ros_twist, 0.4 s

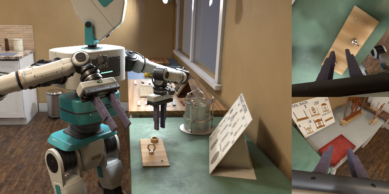R 562 -292 342, 76 -6 -64, -7 -100 0, 42. L 314 200 135, 0 1 -100, -10 -100 -1, 30. Base. Camera 1220 -905 682, -65 71 -27, 74 67 1

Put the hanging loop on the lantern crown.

right_twist: {linear: {x: 0.000, y: 0.000, z: 0.000}, angular: {x: 0.00, y: 0.00, z: 0.00}}
right_gripper: {position: 0.042}
left_twist: {linear: {x: 0.005, y: -0.136, z: -0.079}, angular: {x: -0.01, y: 0.01, z: 1.19}}
left_gripper: {position: 0.030}
cmd_vel: {linear: {x: 0.000, y: 0.000}, angular: {z: 0.000}}
